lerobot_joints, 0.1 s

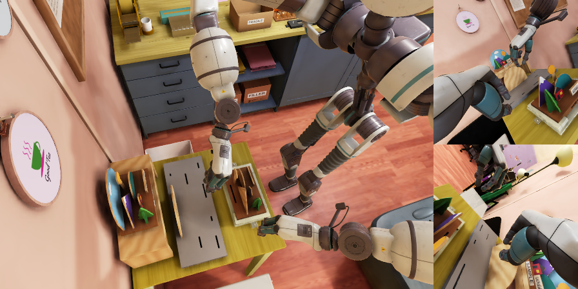R joints 130 25 -129 116 13 -29 68, 678 105 178, 52 7 -85, 23 95 22, 6, tips 21 39 154, 23 77 155, 8 54 93. L joints 72 92 -80 128 19 -6 61, 557 318 146, 35 -32 -88, -77 44 -46, 13, tips 21 -41 153, 30 -74 155, 6 -75 154. Torso joints 501. Base. Camera 818 464 1039, -23 -48 -85, -91 41 1
{"right_j1.pos": 130.2, "right_j2.pos": 24.5, "right_j3.pos": -129.0, "right_j4.pos": 116.0, "right_j5.pos": 12.6, "right_j6.pos": -29.0, "right_j7.pos": 67.5, "right_grip.pos": 5, "right_thumb_x.pos": 21.2, "right_thumb_y.pos": 39.1, "right_thumb_z.pos": 153.6, "right_index_x.pos": 23.5, "right_index_y.pos": 77.2, "right_index_z.pos": 154.9, "right_middle_x.pos": 8.1, "right_middle_y.pos": 53.9, "right_middle_z.pos": 93.0, "left_j1.pos": 72.4, "left_j2.pos": 92.0, "left_j3.pos": -79.9, "left_j4.pos": 128.5, "left_j5.pos": 19.5, "left_j6.pos": -5.5, "left_j7.pos": 61.1, "left_grip.pos": 11, "left_thumb_x.pos": 21.3, "left_thumb_y.pos": -41.4, "left_thumb_z.pos": 153.1, "left_index_x.pos": 29.7, "left_index_y.pos": -74.2, "left_index_z.pos": 154.7, "left_middle_x.pos": 6.0, "left_middle_y.pos": -74.7, "left_middle_z.pos": 154.2, "t1.pos": 501.0, "forward.pos": 0.0, "left.pos": 0.0, "turn_left.pos": 0.0}

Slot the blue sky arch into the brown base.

{"right_j1.pos": 129.4, "right_j2.pos": 18.6, "right_j3.pos": -126.7, "right_j4.pos": 114.4, "right_j5.pos": 21.1, "right_j6.pos": -48.3, "right_j7.pos": 74.9, "right_grip.pos": 5, "right_thumb_x.pos": 21.2, "right_thumb_y.pos": 39.4, "right_thumb_z.pos": 152.8, "right_index_x.pos": 23.4, "right_index_y.pos": 77.1, "right_index_z.pos": 154.3, "right_middle_x.pos": 8.0, "right_middle_y.pos": 54.0, "right_middle_z.pos": 93.1, "left_j1.pos": 72.5, "left_j2.pos": 91.9, "left_j3.pos": -80.2, "left_j4.pos": 128.3, "left_j5.pos": 18.9, "left_j6.pos": -5.4, "left_j7.pos": 61.6, "left_grip.pos": 11, "left_thumb_x.pos": 21.4, "left_thumb_y.pos": -41.1, "left_thumb_z.pos": 153.2, "left_index_x.pos": 29.6, "left_index_y.pos": -74.4, "left_index_z.pos": 154.7, "left_middle_x.pos": 6.0, "left_middle_y.pos": -74.1, "left_middle_z.pos": 154.3, "t1.pos": 502.1, "forward.pos": 0.0, "left.pos": -0.1, "turn_left.pos": 0.0}
